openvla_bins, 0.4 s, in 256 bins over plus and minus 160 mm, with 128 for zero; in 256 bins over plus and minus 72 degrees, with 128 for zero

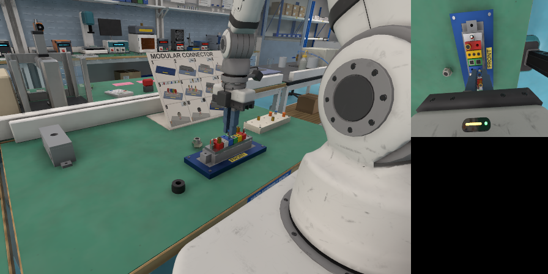R 69 -21 645, -4 90 42, 67 34 -66, 11. Base. Camera 346, 4 -91 -42

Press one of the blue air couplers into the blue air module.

128 130 129 128 128 128 0 128 128 128
